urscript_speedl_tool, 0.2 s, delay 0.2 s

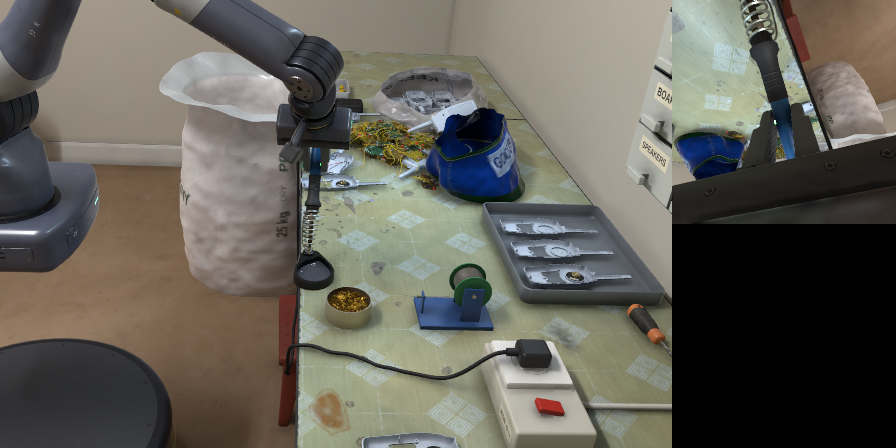R -10 460 1037, 4 85 52, -100 0 7, 18. Camera 620, 2 48 87, 100 -5 0

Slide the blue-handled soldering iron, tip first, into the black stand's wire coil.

speedl(in_tool([0.000, 0.001, 0.005, -0.01, 0.00, 0.01]), a=5)
rq_move(254)
